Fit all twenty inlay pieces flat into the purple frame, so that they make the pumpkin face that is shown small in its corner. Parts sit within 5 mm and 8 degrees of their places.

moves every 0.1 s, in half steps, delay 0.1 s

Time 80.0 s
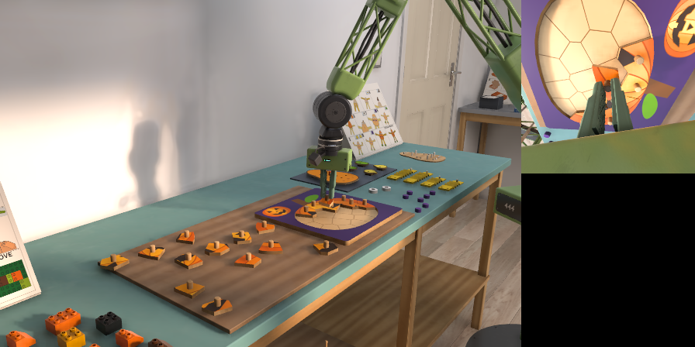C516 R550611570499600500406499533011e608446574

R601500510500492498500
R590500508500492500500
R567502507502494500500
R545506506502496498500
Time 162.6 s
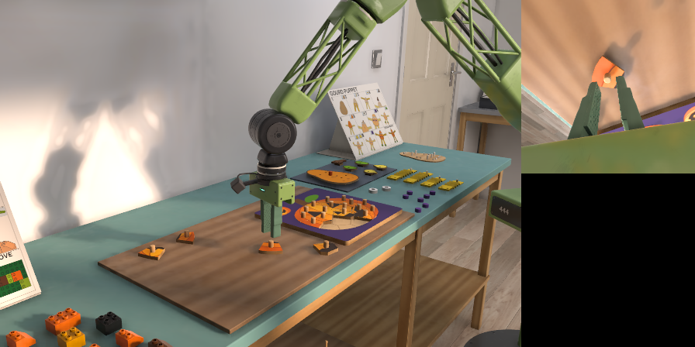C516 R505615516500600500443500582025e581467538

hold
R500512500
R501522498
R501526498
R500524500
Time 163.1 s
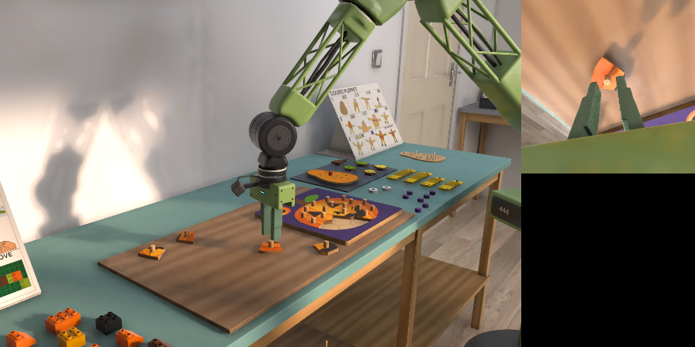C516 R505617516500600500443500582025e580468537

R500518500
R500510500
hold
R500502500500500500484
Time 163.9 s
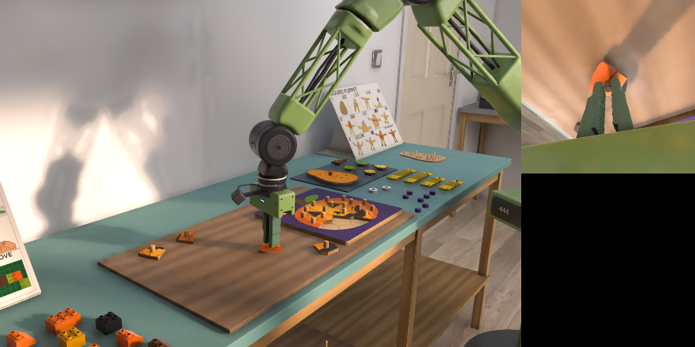C516 R505621516500600500443500582011e578471537

hold
R500500500500500500497
hold
hold
hold
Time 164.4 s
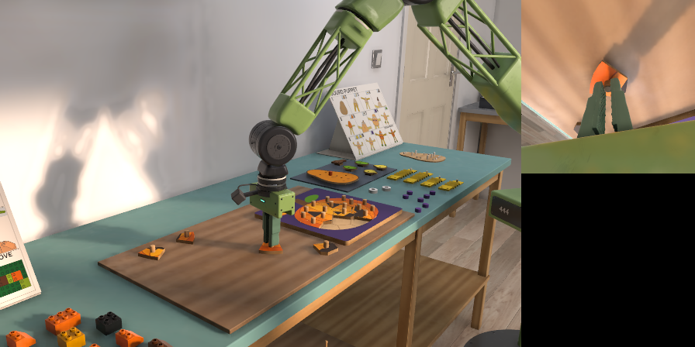C516 R505621516500600500443500582010e578471537

hold
R500488500
R500474500
R505458503
R513456509
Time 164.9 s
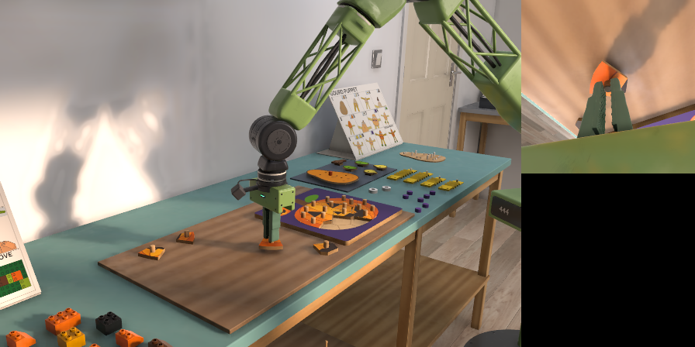C516 R505617516500600500443500582010e580469537

R531468525500502500500
R552482540500504500500
R570492554500506500500
R582498561499506498500
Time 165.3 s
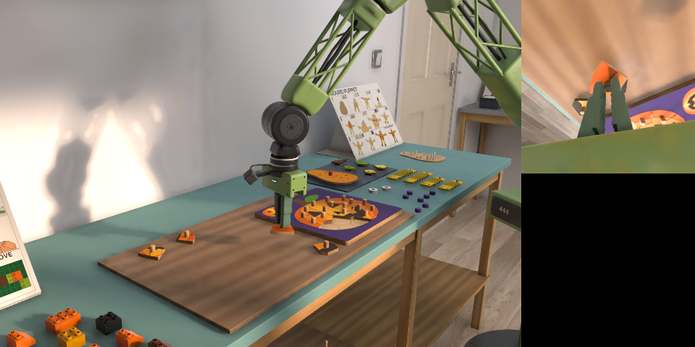C516 R514611522499600500445500583010e586461541

R588500566499506498500
R588498568500506500500
R585498565500506500500
R577502558501506498500
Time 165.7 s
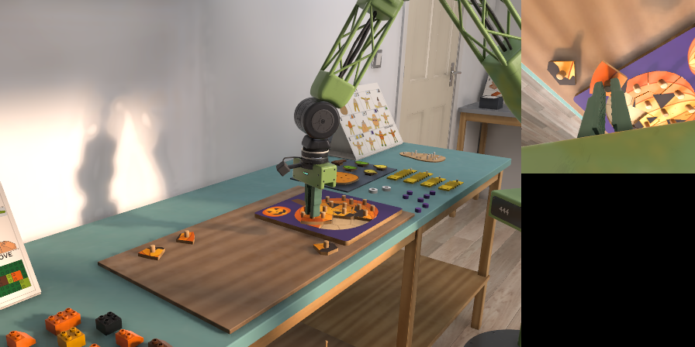C516 R533611537499600499449500586010e595452549

R557504543501504498500
R539506529
R519516516500502500500
R507524504
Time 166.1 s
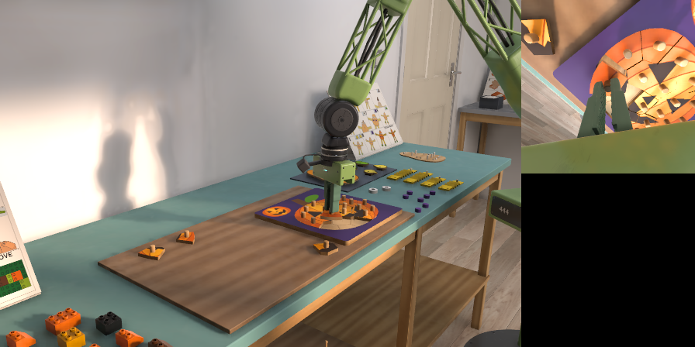C516 R544612545499600499451500587010e599447555

R500526500
R500518500
R500510500
hold
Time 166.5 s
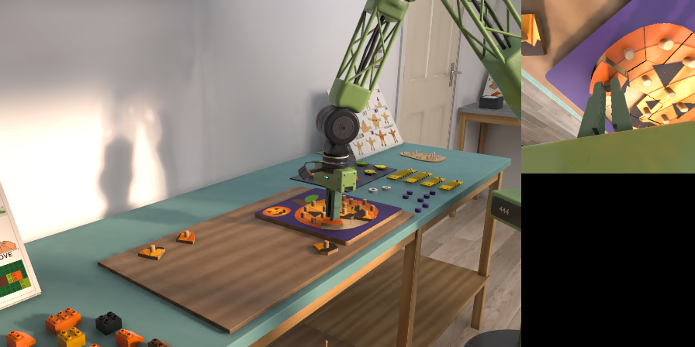C516 R544617546500600499452500588010e596450554

hold
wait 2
R499504498
R499508498
R498510501
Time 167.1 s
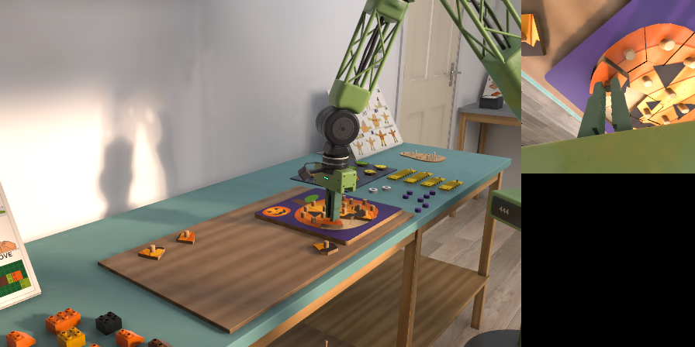C516 R544617545500600499452500587010e595451554

R498508501500502500500
R496508499
R493506498500502500500
R494506500500502500500
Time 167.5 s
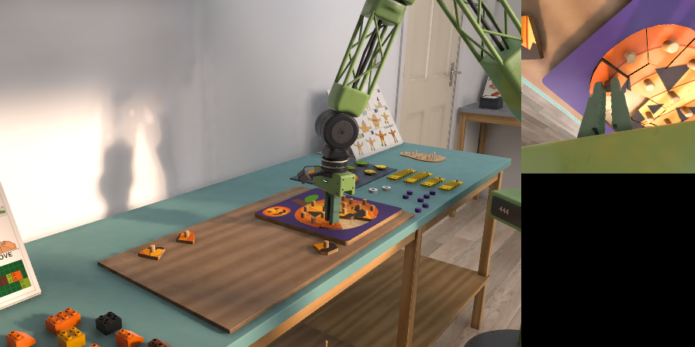C516 R544619545500600499452500588010e594452554

R498504501500502500500
hold
R500500500
hold
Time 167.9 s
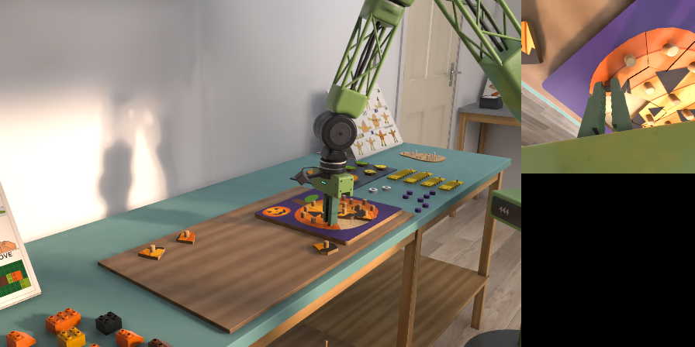C516 R543620545500600499454500589010e593453554

R500500500500500500515
hold
hold
hold
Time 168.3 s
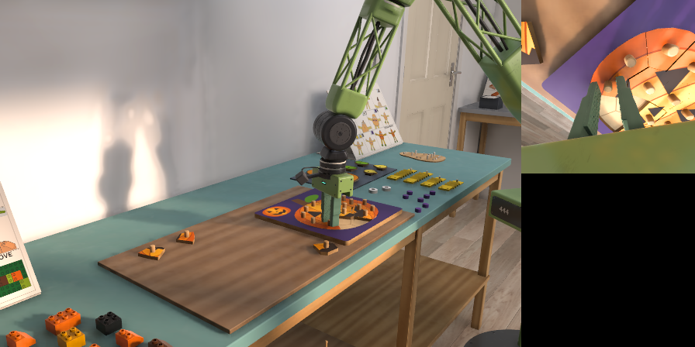C516 R543620545500600499454500589026e593453554

R500498500
R500488500
R498478499
R489472497
R475472492
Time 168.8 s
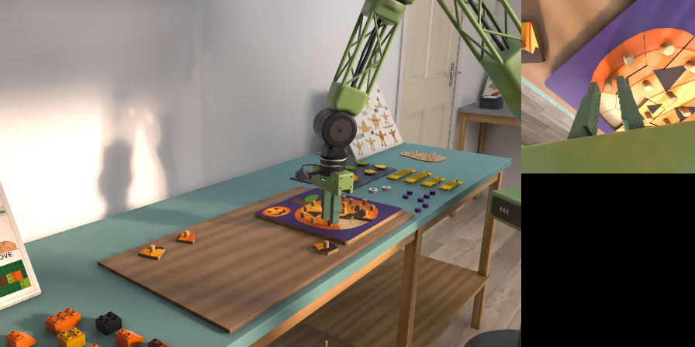C516 R543617545500600499454500589026e595451554

R447482481
R423496473500498500500
R405504467
R398500465500498500500
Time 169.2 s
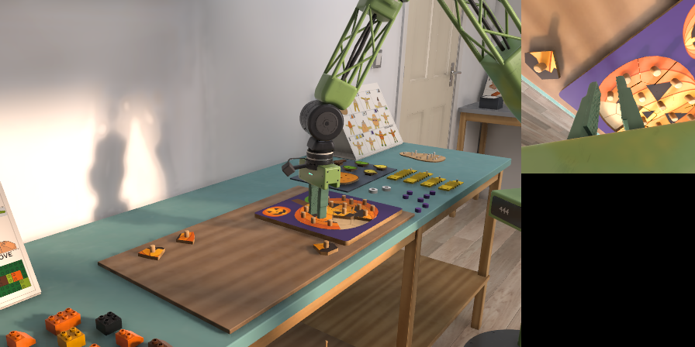C516 R532614541500600499453500588026e593453553

R393500464500498500500
R393502464500498500500
R393500464
R395500463501498502500
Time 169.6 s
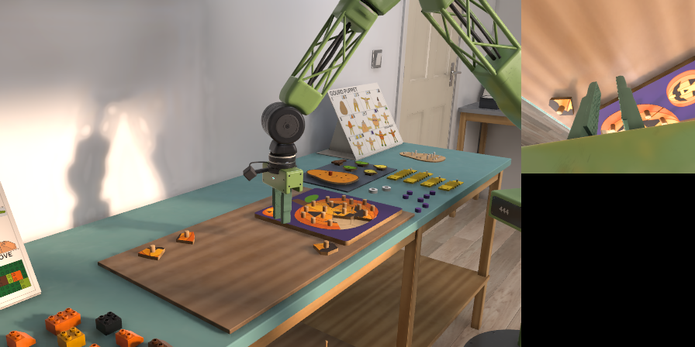C516 R506613533501600500452501588026e580466547

R395502463
R393502462501498502500
R393502462
R395502463499498502500
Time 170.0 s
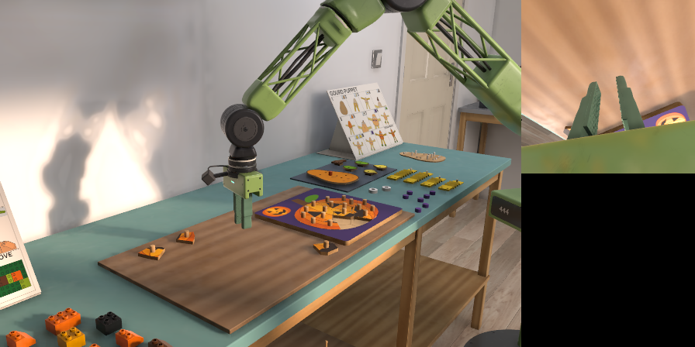C516 R486614525501600500451500587026e572476544

R394502466498496501500
R393502464
R393502462501498502500
R395502463
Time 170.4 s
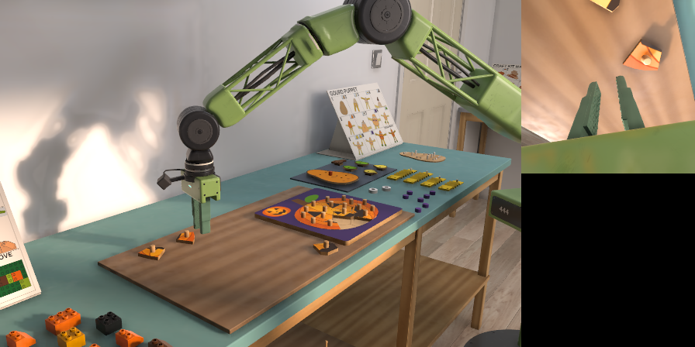C516 R460614516501600500449501586026e557499539

R407504469
R421506473
R447504481501498502500
R475508490
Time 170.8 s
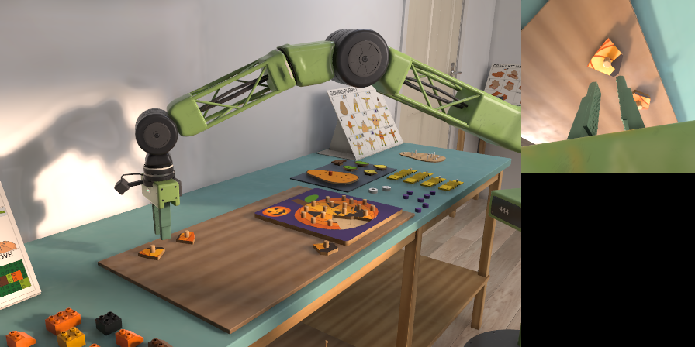C516 R442614510501600500448500586026e549516536

R491502496
R496500499498500501500
hold
hold
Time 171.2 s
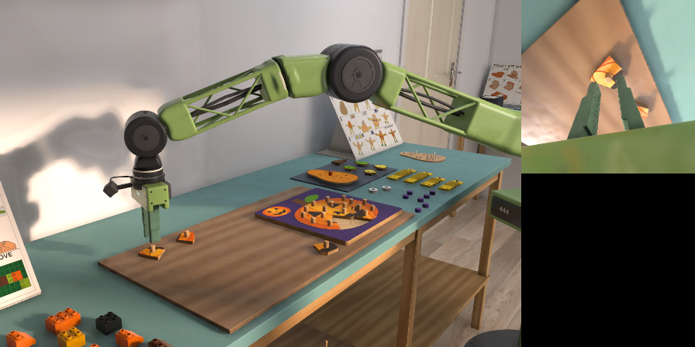C516 R439615509500600500448500585026e547522535

R500512500
R500522500
R498528501
R500524500
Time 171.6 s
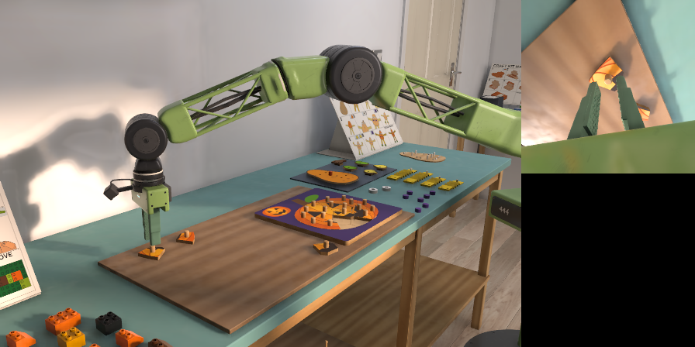C516 R439617509500600500448500585026e547523535

R500518500
R500510500
hold
hold
